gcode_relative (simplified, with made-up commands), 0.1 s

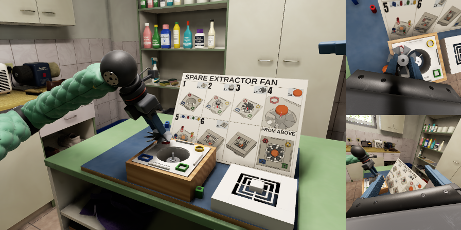R 692 -210 1265, 35 93 -7, 88 -30 37, 110. L 597 182 1017, 48 -13 -87, -27 -96 0, 29. Camera 134 -225 1263, 76 57 -32, 60 -80 -2

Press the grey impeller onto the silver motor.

T1 G91 G1 X0.0 Y-0.1 Z0.0
T2 G91 G1 X-3.4 Y-16.5 Z-2.1 A0.1 B0.0 C-0.9 S1.4
